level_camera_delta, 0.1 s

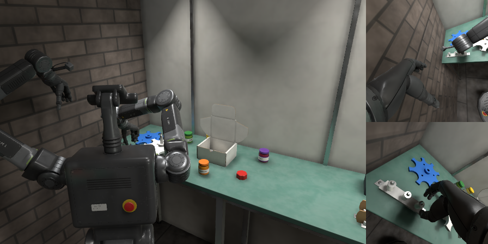R -312 613 1287, 0 100 0, 50 0 87, 39, tips 15 19 125, 24 74 126, 6 73 126, -10 40 66, -22 39 59. L -526 312 1060, 0 100 0, 5 0 -100, 96, tips 15 12 123, 21 -106 124, 4 -106 125, -13 -107 122, -28 -104 102. Base. Camera 687, -1 36 93, 100 3 0

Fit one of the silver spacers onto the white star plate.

R500518501500501500497t500501499i500499499m500498499r500500500l500500499 L500500501500500500500 B500500500
